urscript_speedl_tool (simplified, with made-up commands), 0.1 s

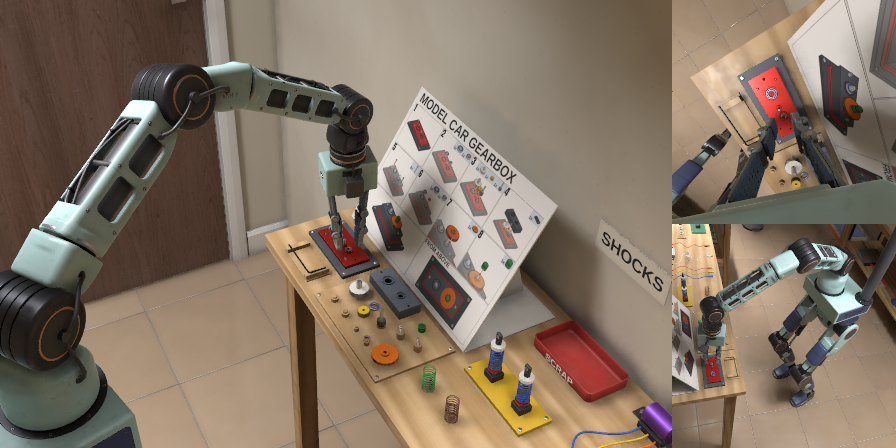R 13 1056 1291, 1 100 1, 97 -1 25, 27. Base. Camera 1104, -1 62 78, 100 1 0

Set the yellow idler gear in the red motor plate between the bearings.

speedl(in_tool([-0.122, -0.004, -0.025, -0.25, 0.38, 1.01]), a=5)
rq_move(177)
set_base([0.000, 0.000, 0.00])
